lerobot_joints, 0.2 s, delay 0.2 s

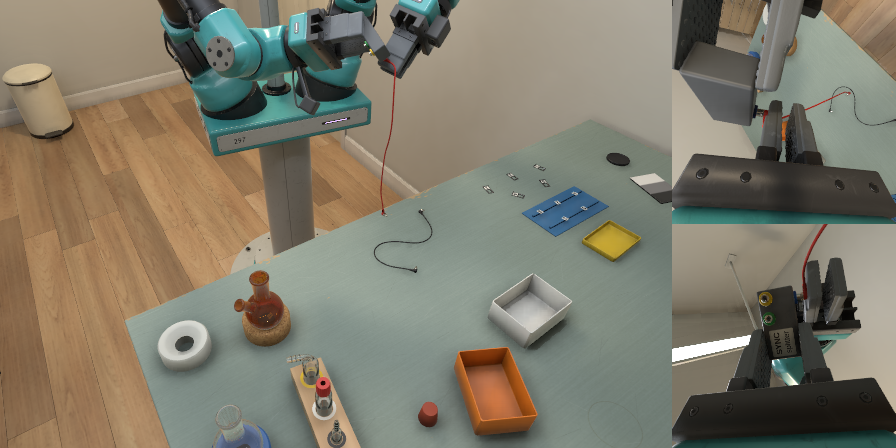R joints -7 27 109 125 63 153, 617 -18 404, 60 75 29, -38 58 -72, 31. L joints -21 28 88 23 43 39, 649 25 359, 26 -67 -70, -46 55 -70, 9. Camera 1284 -323 659, -70 27 -66, 37 93 -1
{"right_j1.pos": -6.5, "right_j2.pos": 27.3, "right_j3.pos": 109.3, "right_j4.pos": 124.7, "right_j5.pos": 62.5, "right_j6.pos": 153.5, "right_grip.pos": 33, "left_j1.pos": -20.9, "left_j2.pos": 28.2, "left_j3.pos": 87.5, "left_j4.pos": 23.2, "left_j5.pos": 43.4, "left_j6.pos": 38.7, "left_grip.pos": 9}

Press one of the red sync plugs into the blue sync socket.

{"right_j1.pos": -6.7, "right_j2.pos": 27.2, "right_j3.pos": 109.4, "right_j4.pos": 124.4, "right_j5.pos": 61.6, "right_j6.pos": 153.9, "right_grip.pos": 1, "left_j1.pos": -19.1, "left_j2.pos": 25.2, "left_j3.pos": 90.3, "left_j4.pos": 23.6, "left_j5.pos": 44.2, "left_j6.pos": 36.3, "left_grip.pos": 53}
